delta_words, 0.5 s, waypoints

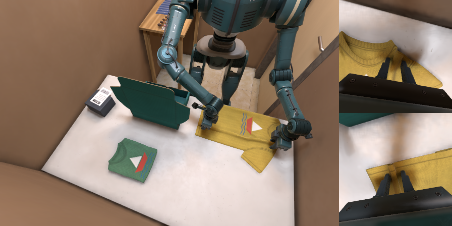R 158 817 381, -7 100 3, 34 0 94, 29. L 495 818 268, 2 100 0, -34 1 -94, 30. Base. Camera 832, -4 87 49, 100 4 0

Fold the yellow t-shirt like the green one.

R right 2 down 4 away 7 tipaway 1 close 11 L right 3 down 4 away 7 tipaway 0 close 11 B500500500
